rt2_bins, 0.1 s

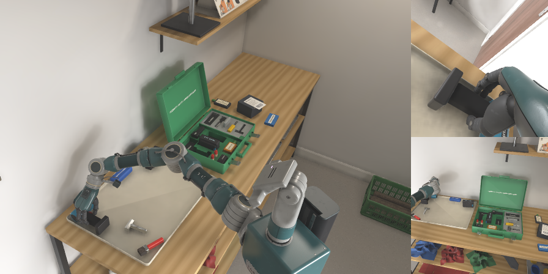R 446 -628 42, 0 0 -100, 88 47 1, 39, tips 15 19 124, 24 74 126, 6 74 125, -10 40 66, -21 39 60. Base. Camera 649 411 1284, -46 -63 -62, -84 54 7

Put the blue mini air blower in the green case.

0 128 128 128 128 128 128 173 128 129 128 128 127 128 128 127 128 128 128 128 128 128 128 128 128 128
